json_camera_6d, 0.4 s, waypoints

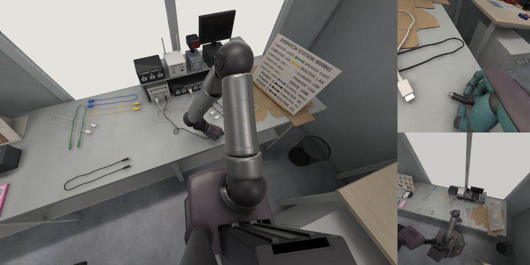R 98 0 864, 11 21 97, 93 32 -18, 9, tips 17 29 106, 18 64 108, 7 43 74, -10 40 66, -21 39 59. Base. Head -6 61. Camera 753, 0 -49 -87
{"arm": {"position": [0.098, 0.000, 0.864], "rotation": [0.350, -0.923, 0.159, 0.930, 0.323, -0.176], "gripper": 0.009, "thumb": [0.017, 0.029, 0.106], "index": [0.018, 0.064, 0.108], "middle": [0.007, 0.043, 0.074], "ring": [-0.010, 0.040, 0.066], "little": [-0.021, 0.039, 0.059]}, "base": [0.000, 0.000, 0.000], "head": [-0.111, 1.061]}

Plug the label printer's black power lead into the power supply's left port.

{"arm": {"position": [0.098, 0.000, 0.867], "rotation": [0.350, -0.924, 0.157, 0.930, 0.322, -0.175], "gripper": 0.007, "thumb": [0.018, 0.032, 0.106], "index": [0.018, 0.061, 0.108], "middle": [0.007, 0.043, 0.074], "ring": [-0.010, 0.040, 0.066], "little": [-0.021, 0.040, 0.058]}, "base": [0.000, 0.000, 0.000], "head": [-0.111, 1.061]}
